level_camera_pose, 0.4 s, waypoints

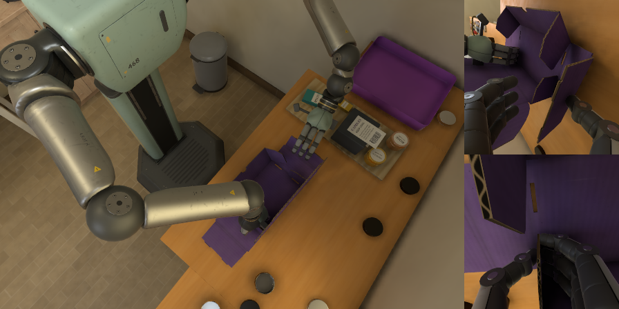R 77 936 117, 13 99 -10, 69 -2 72, 0, tips 0 -11 144, 23 5 143, 0 5 146, -23 4 145. L 240 850 350, -40 62 -67, 31 78 54, 65, tips 0 43 145, 23 -40 147, 0 -40 147, -23 -39 147. Base. Camera 957, 0 93 36, 100 0 0
R519734279513599490569498572000t500500500i500500500m500500500r500500500 L560713338460562433531578554065t500500500i500500500m500500500r500500500 B500500500

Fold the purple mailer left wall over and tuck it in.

R519738279514598489568499573000t500518492i500493500m500492496r500496498 L552705327481562424514579560063t500498501
